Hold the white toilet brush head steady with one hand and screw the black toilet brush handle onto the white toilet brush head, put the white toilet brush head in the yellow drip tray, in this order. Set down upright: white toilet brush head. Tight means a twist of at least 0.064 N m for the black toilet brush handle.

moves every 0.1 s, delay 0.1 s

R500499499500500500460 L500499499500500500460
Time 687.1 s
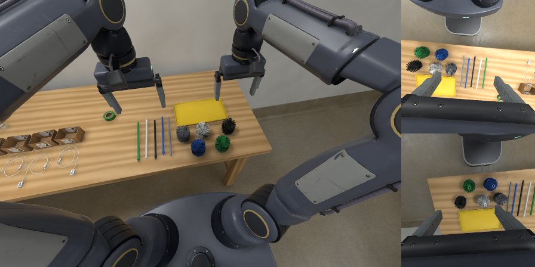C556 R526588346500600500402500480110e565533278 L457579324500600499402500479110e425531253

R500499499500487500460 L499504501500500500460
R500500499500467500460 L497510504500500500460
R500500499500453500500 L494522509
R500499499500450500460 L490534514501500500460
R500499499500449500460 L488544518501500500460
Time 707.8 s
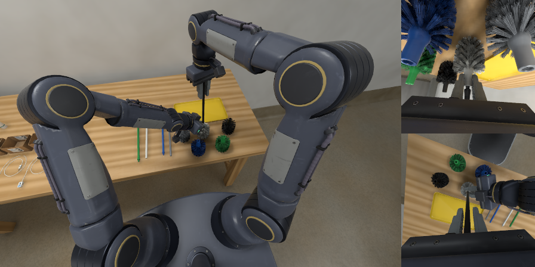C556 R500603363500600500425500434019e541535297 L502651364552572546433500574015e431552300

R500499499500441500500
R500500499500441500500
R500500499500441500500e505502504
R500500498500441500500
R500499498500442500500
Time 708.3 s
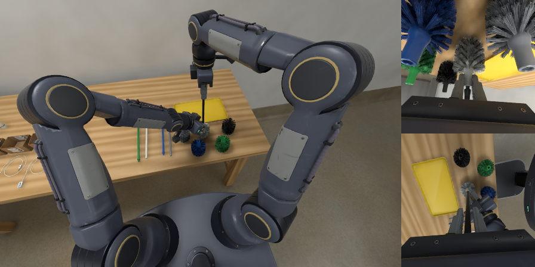C556 R500603363500600500520500402019e545536299 L502651364552572546433500574015e431552300

R500499499500441500500
R500499499500444500500
R500500499500463500500
hold
hold
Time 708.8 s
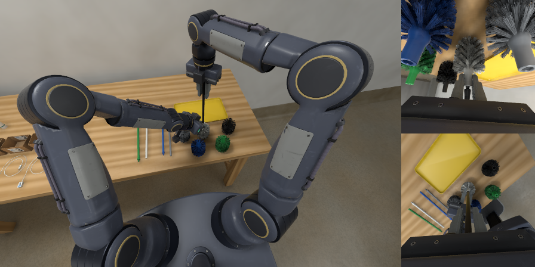C556 R500603363500600500590500457019e548538302 L502651364552572546433500574015e431552300

R499499499500500500481
hold
hold
hold
hold
hold
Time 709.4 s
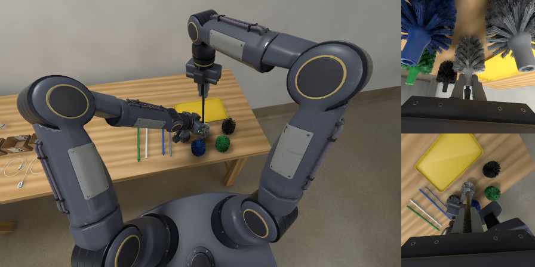C556 R500603363500600500591499459010e548538302 L502651364552572546433500574015e431552300

R500499499501504501500
R500499499501523500500
R500499499500545500500
R500499499500556500500
R500499499500559500500
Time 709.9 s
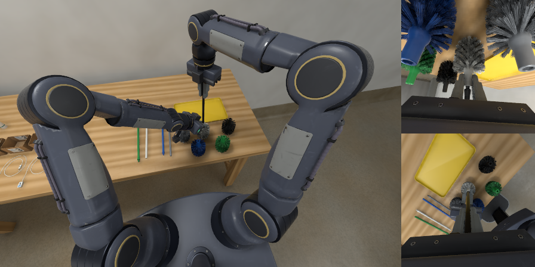C556 R500603363500600500574500433009e548537301 L502651364552572546433500574015e431552300

R500499498500559500500
R500499498500560500500
R500499498500559500500
R500499499500559500500e488498495
R500500499500558500500
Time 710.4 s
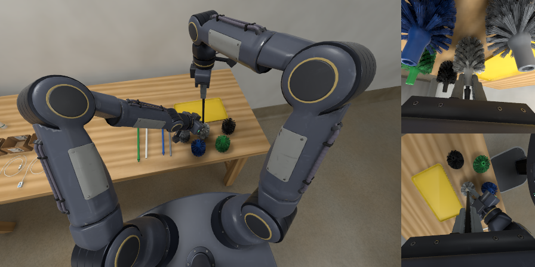C556 R501603363500600500478500402009e544536298 L502651364552572546433500575015e431552300

R499499499500558500500
R500499498500559500500
R500499498500559500500
R500500498499558500500
R500499499499558500500
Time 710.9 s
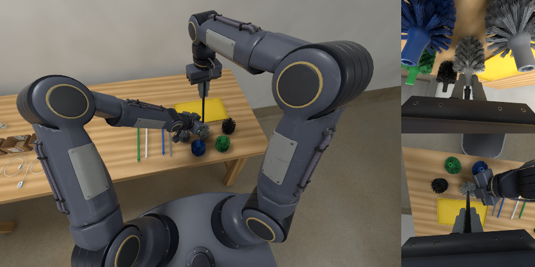C556 R500603363500600501405500470009e539534295 L502651364552572547433499575015e431552300

R500499498500560500500
R499499498500559500500e485499494
R500499498500558501500
R499499499500558501500
R500499498500560501500
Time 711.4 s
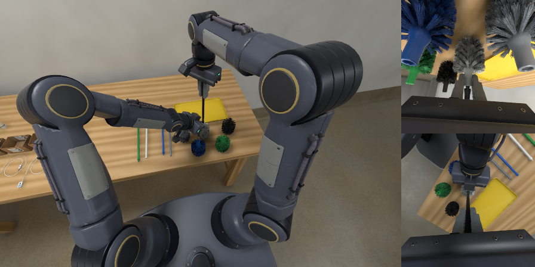C556 R501603363500600500425500566009e533534292 L502651364552572547433500574015e431552300

R499499498500560501500
R499499498500560501500
R499499499500559501500
R499499499500558501500
R500499499500554501514
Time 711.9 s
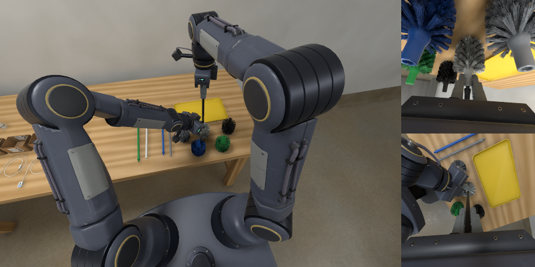C556 R501604363501600500522500598009e526534289 L501651364552572547433500574015e431552300

R500499499500535501510e486503497
R500499499500514501500
hold
hold
hold
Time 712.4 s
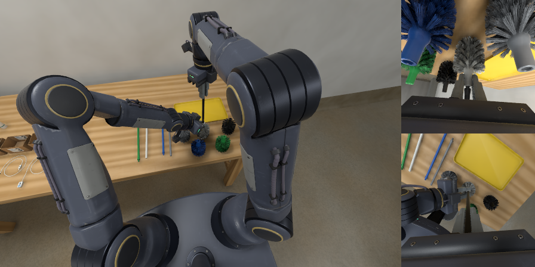C556 R501604363500600500568500574009e520535288 L502651364552572546433500574015e431552300

hold
hold
R500500499500497500500
R500500499500477500500
R500499499500455500500
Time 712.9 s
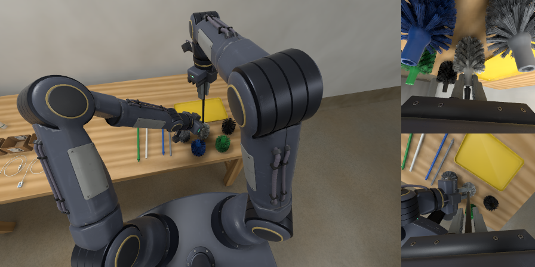C556 R500603363500600500566500575019e521535288 L502651364552572546433500574015e431552300

R501499499501444500500
R501499499501441500500
R501500498500441500500
R500499499500441500500
R500499499500441500500
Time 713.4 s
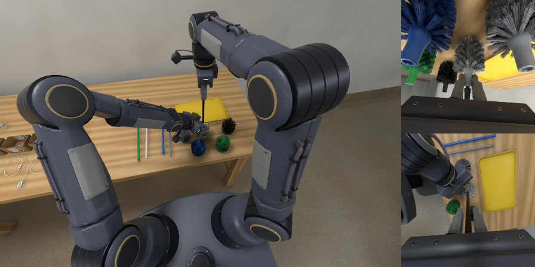C556 R500604363500600500481500598019e529534290 L502651364552572546433500574015e431552300

R500499499500441500500
R500500498500442500500
R500499499500441500500
R500499499500442500500
R500499499500441500500
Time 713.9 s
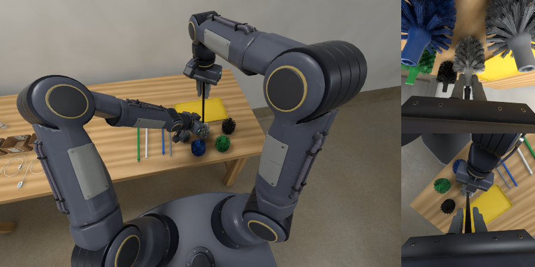C556 R500603363500600500405500532019e536534294 L502651364552572546433500574015e431552300

R500500498500441500500
R500499498500442500500
R500499499500442500500
R500499499500441500500e505502505
R500500499500441500500
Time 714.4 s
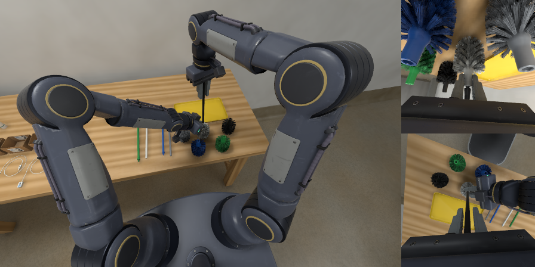C556 R500603363500600500425500434019e541535297 L502651364552572546433500574015e431552300

R500500499500441500500
R500500499500441500500
R500499499501441500500
R500499498500440500500
R500499498500442500500
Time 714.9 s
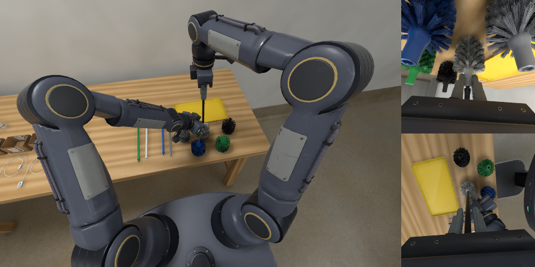C556 R500604363500600500520500402019e545536299 L502651364552572546433500574015e431552300

R500499499500441500500
R500499499500445500500
R500499499500464500500
R500500499500485501500
hold
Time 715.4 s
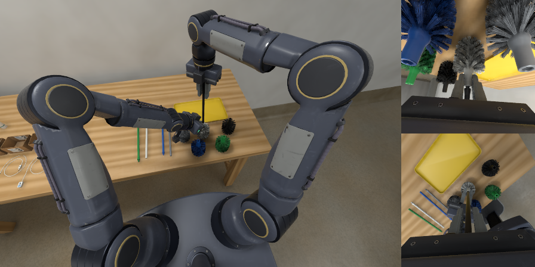C556 R500603363500600500590500457019e549538302 L502651364552572546433500574015e431552300

R500499499500500500481
hold
hold
hold
hold
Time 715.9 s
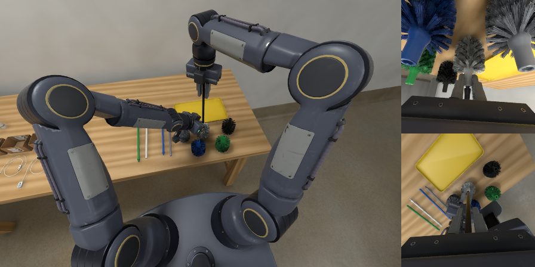C556 R500603363500600500591500459018e549538302 L502651364552572546433500574015e431552300

hold
hold
hold
R500500499501524500500
R500500499501547500500
R500500499500558500500
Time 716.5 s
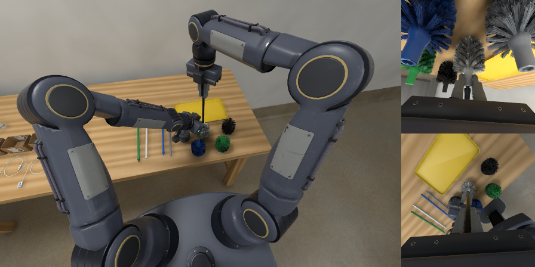C556 R500603363500600500581500441009e549538302 L502651364552572546433500574015e431552300

R500500499500559500500e489496494
R500500499500560500500
R499500498500559499500
R500500499500558499500
R500500499500559500500
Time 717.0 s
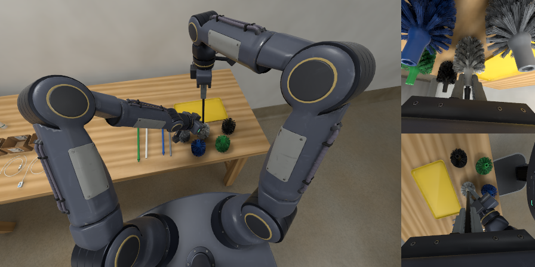C556 R500604363500600500490500401009e544536298 L502651364552572546433500574015e431552300

R500500498500559500500
R500500498500559500500
R500500498499559500500
R500500499499559500500
R500500498499559500500
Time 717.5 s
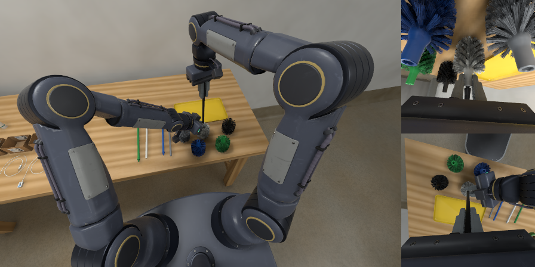C556 R501604363500600501409500459009e540535296 L502651364552572546433500575015e431552300

R500500498500559500500
R500500498500558500500
R500500498499559501500e484500495
R499500499499559501500
R499499498500560500500
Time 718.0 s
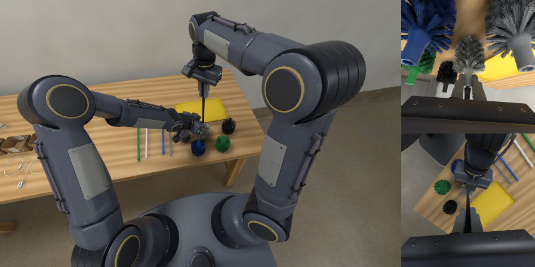C556 R501604363500600500419500559009e535534293 L502651364551572546433500574015e431552300

R499499498500558500500
R500500498500558501500
R500500499500560501500
R499500499500560501500
R499499499500559501500
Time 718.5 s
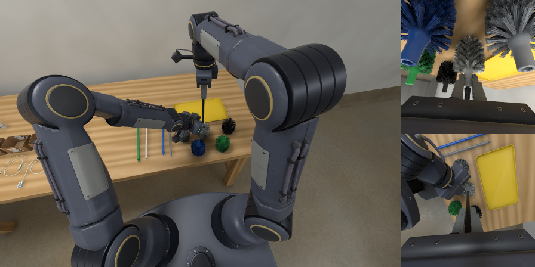C556 R501604363501600500511500599009e527534290 L501651364551572546433500574015e431552300

R499499498500554501514
R499499499500536501510
hold
R500499499
hold
